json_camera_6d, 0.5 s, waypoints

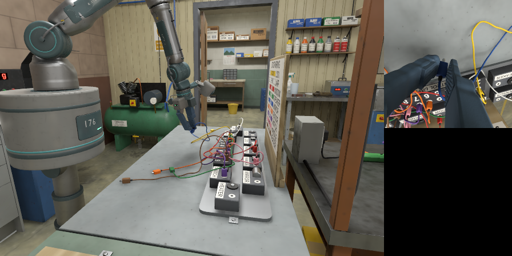R 1 -4 1035, 23 92 33, 63 -40 66, 15. Base. Camera 1237, -2 -97 -25
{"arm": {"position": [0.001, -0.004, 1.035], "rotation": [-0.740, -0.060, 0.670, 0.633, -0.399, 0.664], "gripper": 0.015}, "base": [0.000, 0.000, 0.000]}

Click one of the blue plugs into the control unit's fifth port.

{"arm": {"position": [0.137, 0.017, 0.975], "rotation": [-0.743, 0.487, 0.460, 0.348, -0.306, 0.886], "gripper": 0.000}, "base": [0.000, 0.000, 0.000]}
